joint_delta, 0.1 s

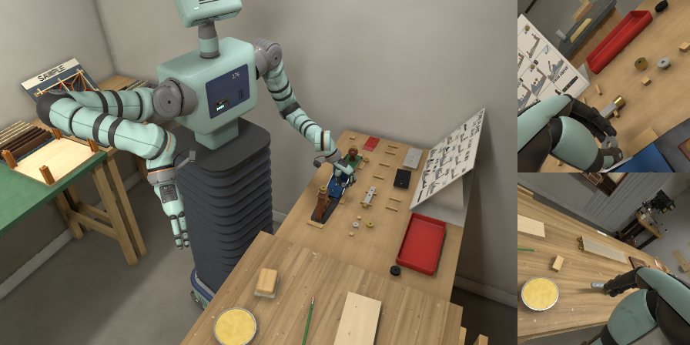R joints 30 114 -28 118 -122 73 -137, 396 -466 420, 0 0 -100, 87 -50 0, 81, tips 13 -10 103, 18 89 104, 3 90 105. L joints -1 25 -21 110 21 -89 77, 389 260 68, 0 0 -100, -93 -38 0, 13, tips 13 -26 104, 20 -50 106, 5 -53 105. Torso joints 432. Base. Camera 972 -768 1081, -55 54 -63, 72 69 -5

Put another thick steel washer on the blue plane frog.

R500500501500499502499500 L447546507556517522485487t501491498i499505498m500506498 B500500500
